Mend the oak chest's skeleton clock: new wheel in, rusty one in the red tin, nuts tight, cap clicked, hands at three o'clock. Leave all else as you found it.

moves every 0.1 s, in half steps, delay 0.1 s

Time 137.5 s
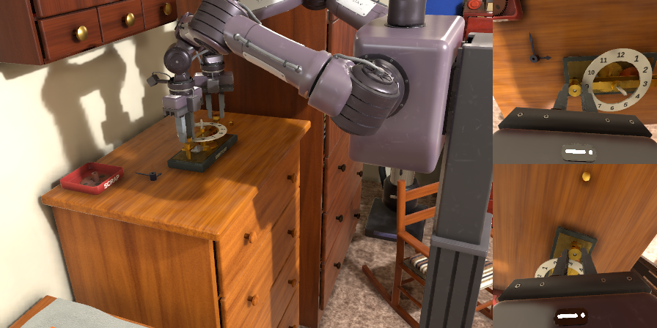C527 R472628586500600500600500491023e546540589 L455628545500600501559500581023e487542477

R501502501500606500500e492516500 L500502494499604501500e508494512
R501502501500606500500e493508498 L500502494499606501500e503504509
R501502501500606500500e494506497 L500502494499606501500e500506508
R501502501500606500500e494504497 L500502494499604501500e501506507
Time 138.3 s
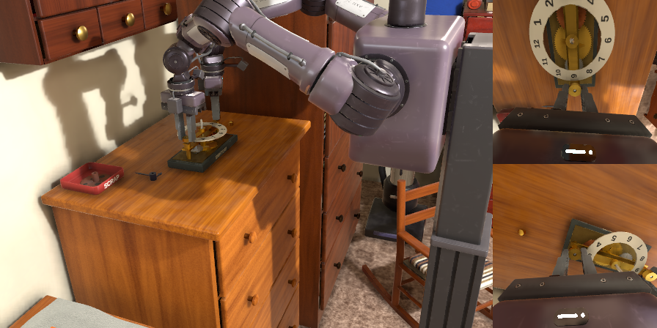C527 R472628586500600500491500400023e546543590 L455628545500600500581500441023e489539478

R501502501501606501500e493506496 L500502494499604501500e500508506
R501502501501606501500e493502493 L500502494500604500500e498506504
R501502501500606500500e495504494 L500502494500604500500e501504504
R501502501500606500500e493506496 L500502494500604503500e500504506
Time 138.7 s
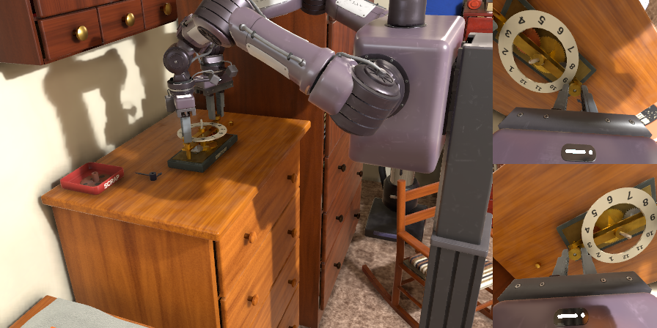C527 R472628586500600500424500436023e546543590 L455628545501600500515500401023e489539478

R501502501501604499500e493508496 L500502494500606500500e500506506
R501502501501604499500e493506496 L500502494500606500500e501504507
R501500501500606500500e493502493 L502502496500604500500e501504507
R501500501500606500500e495504494 L502502496500604500500e501506507
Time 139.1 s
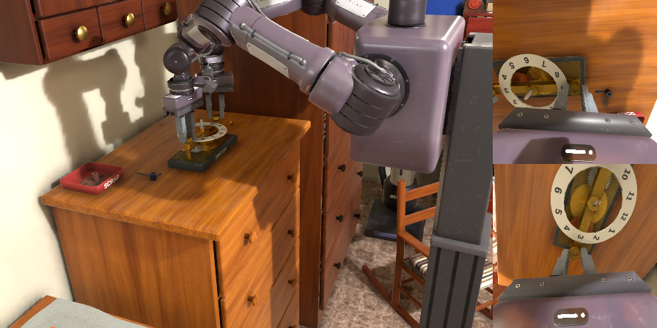C527 R472628586500600500400500508023e546543590 L455628545500600500441500419023e489538478

R501500501501606499500e492504494 L502502496500606500500e500506506
R501500501501606499500e492506494 L502502496500606500500e497508506
R501500501500606500500e493506496 L502502496500606500500e500506506
R501500501500606500500e495504494 L502502496500604500500e503504506
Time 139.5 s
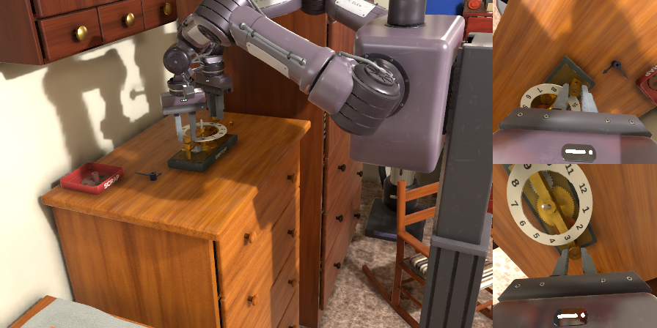C527 R472628586500600500436500576023e546543590 L455628545500600500401500485023e489538478

R501500501500606500500e493506496 L502502496500604500500e500506506
R501500501500604500500e493506496 L502502496500606500500e500506506
R503500500500604500500e493506496 L502502496500606500500e503502506
R503500500500598500500e495502494 L502502496500598500500
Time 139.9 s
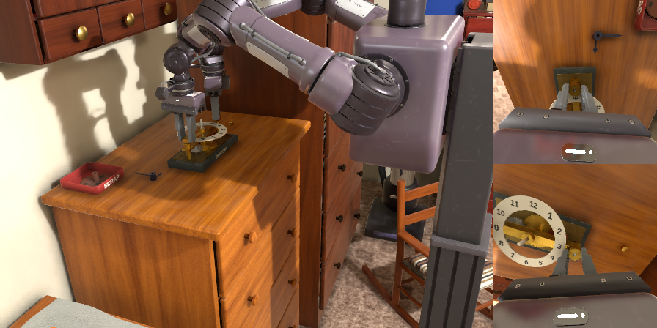C527 R472628586500600500508500600023e546543590 L455628545500600500419500559023e489538478

R503500500500562500500 L502502496500562500500
R503500500500524500500
hold
hold
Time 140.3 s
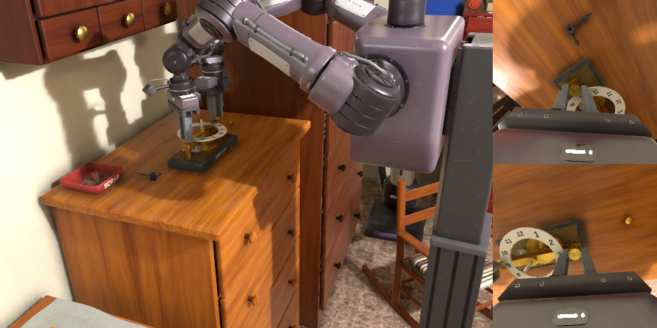C527 R472628586500600500552500585023e546543590 L455628545500600500454500589023e490536479

L501498499
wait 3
R503500500500500500510 L501498499500500500510
R503500500500500500509 L501498499500500500509
hold
hold
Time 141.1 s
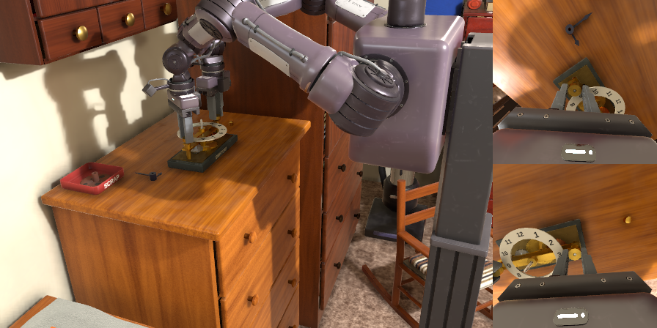C527 R472628586500600500553500585030e546543590 L454628545500600500454500589033e490536479

R501500499500498500500 L503500497500498500500
R503498497500464500500 L503500494500466500500
R504498496500424500500 L503500494500424500500
R502498496501402501500 L502500496500402500500
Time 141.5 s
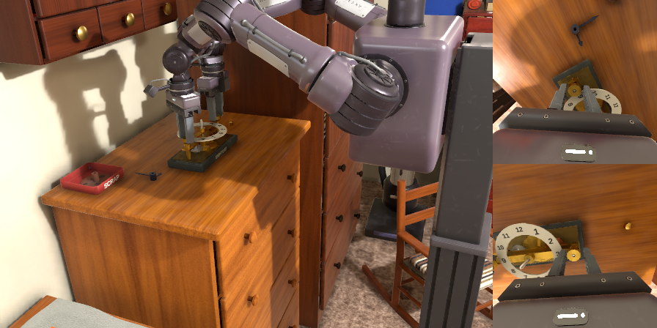C527 R472628586500600500536500593033e546543590 L454628545500600500439500579032e490537478

R503498497501396501500e494480479 L503500497500398500500
R503498497500396500500e492488483 L503500497500396500500
R503496497501398499500 L504500496499396501500
R503498497500398500500e492502491 L503498497499396501500e497512508
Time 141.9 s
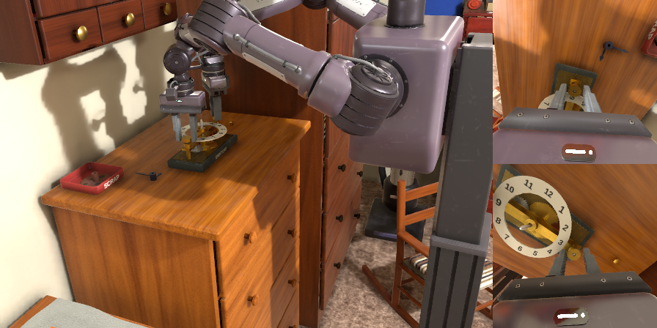C527 R472628586500600500460500592032e547539588 L454628545500600500401500513032e486542477

R501498499500396500500e493510498 L503498497500398500500e504502507
R503500500500396500500e493512498 L503498497500398500500e505500509
R504500499500396500500e493508496 L504500499500396500500e501506507
R503498497500396500500e493506496 L501498499501396501500e501506507
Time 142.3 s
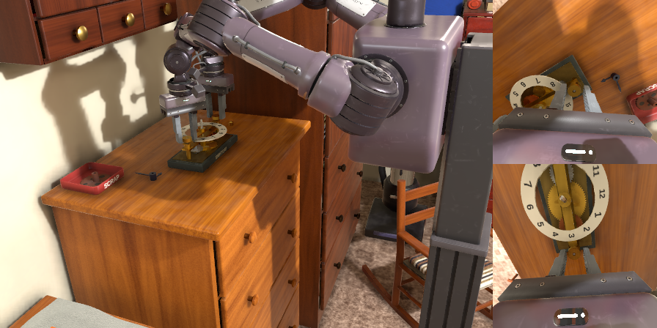C527 R472628586500600500407500537032e546539588 L454628545500600500420500440032e486543477

R503498497500396500500e492506494 L500498497501396501500e503502509
R503498497500396500500e492504494 L502498496500396500500e503502509
R501498499501396501500e493502493 L503498497500396500500e501506510
R501498499501398501500e492504494 L503500497500398500500e501508510
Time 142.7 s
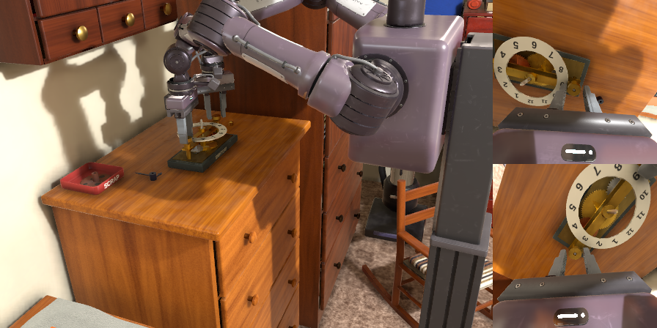C527 R472628586500600500409500460032e547539588 L454628545500600500487500401032e486543477

R503500497500398500500e492508497 L503500497500398500500e503506509
R503498497500396500500e492508497 L503498497500396500500e503506509
R504498499500396500500e492506494 L503498497500396500500e503506509
R504498499500396500500e492506494 L503498497500396500500e503506509
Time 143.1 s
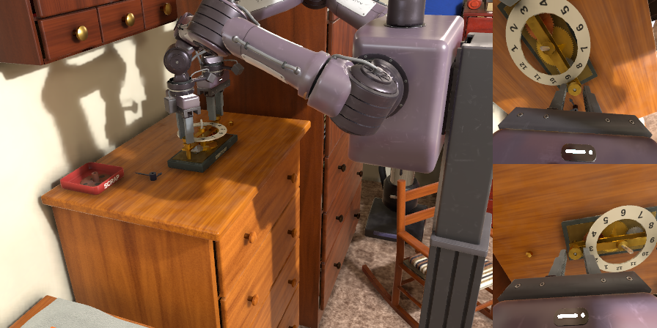C527 R472628586500600500464500407032e547539588 L454628545500600500561500421032e486543477

R503498497500396500500e492504494 L503498497500396500500e503504509
R501498499501398501500e492504494 L503498497500396500500e503504509
R501498499501396501500e492506494 L503500497500396500500e501504507
R503500497500396500500e490508495 L503500497500398500500e501508507
